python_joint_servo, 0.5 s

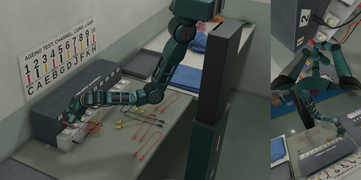R joints -45 13 85 135 47 68, 507 324 937, 41 27 -87, -91 7 -40, 14, tips 0 29 106, 7 4 148, -7 4 148. Torso joints 794. Base. Camera -469 1339 2009, 42 -73 -53, -86 -52 3
arm.servo_j([-0.781, 0.235, 1.489, 2.358, 0.820, 1.179])
arm.gripper.move(0.014)
arm.move_thumb(0.000, 0.029, 0.106)
arm.move_index(0.007, 0.004, 0.148)
arm.move_middle(-0.007, 0.004, 0.148)
torso.move(0.794)
base.move(0.000, 0.000, 0.000)

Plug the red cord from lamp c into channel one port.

arm.servo_j([-0.761, 0.261, 1.439, 2.357, 0.788, 1.185])
arm.gripper.move(0.015)
arm.move_index(-0.008, -0.005, 0.136)
arm.move_middle(0.008, -0.005, 0.137)
